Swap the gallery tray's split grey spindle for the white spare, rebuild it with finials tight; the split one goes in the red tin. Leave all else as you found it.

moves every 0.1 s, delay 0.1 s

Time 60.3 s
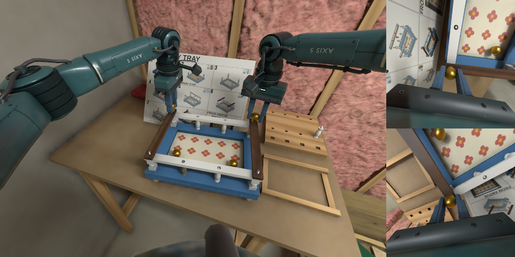C541 R549584358501600499404501530026e587516294 L482582373500600501491501400025e431537317 E507541

R501500500500442500500 L500500500500443500500
R501500500500442500500 L500500500500442500500
R501500500500443500500 L500500500501442500500
R501500500500443500500 L500500500501443500500
R501500500500443500500e501503501 L500500500500443500500
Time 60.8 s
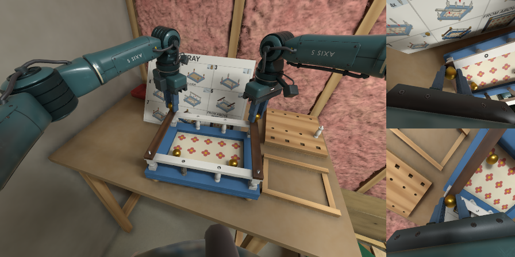C541 R549584357500600499430500428026e589519294 L482582373501600501584500446025e431538317 E507541

R500500501500442500500 L500500500500442500500
R500500501500442500500 L500500500500442500500
R500500500500442500500 L500500500500442500500
R500500500500442500500 L500500500500442500500
R500500500500442500500 L500500500500442501500
